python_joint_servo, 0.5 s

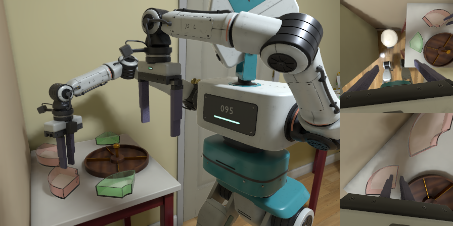R joints -54 132 39 77 -60 73 -105, 535 -395 54, 4 2 -100, -87 -50 -5, 24. L joints 133 2 -95 77 132 -97 75, 370 -48 261, 0 0 -100, 0 -100 0, 128. Torso joints 216. Base. Camera 724 454 471, -59 -76 -28, -79 61 0
right.servo_j([-0.938, 2.312, 0.687, 1.346, -1.055, 1.269, -1.830])
right.gripper.move(0.024)
left.servo_j([2.315, 0.041, -1.655, 1.339, 2.308, -1.694, 1.312])
left.gripper.move(0.128)
torso.move(0.216)
base.move(0.000, 0.000, 0.000)

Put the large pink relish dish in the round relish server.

right.servo_j([-0.967, 2.310, 0.677, 1.356, -1.064, 1.227, -1.827])
right.gripper.move(0.000)
